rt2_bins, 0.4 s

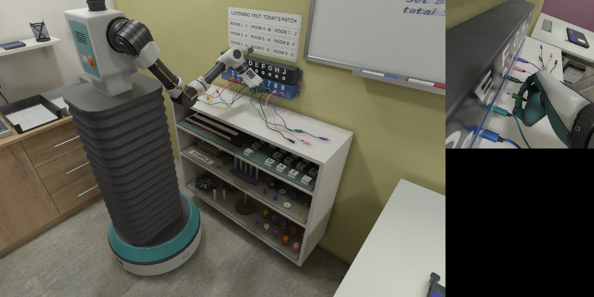R 555 -342 955, 37 7 -93, -3 -100 -9, 1, tips 19 35 106, 19 55 108, 7 46 63, -10 43 56, -22 42 50. Base. Camera -526 -1111 1549, 59 56 -58, 67 -74 -3

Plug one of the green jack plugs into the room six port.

0 136 128 128 128 128 128 255 128 128 128 128 128 128 128 128 128 128 128 128 128 128 128 128 128 128
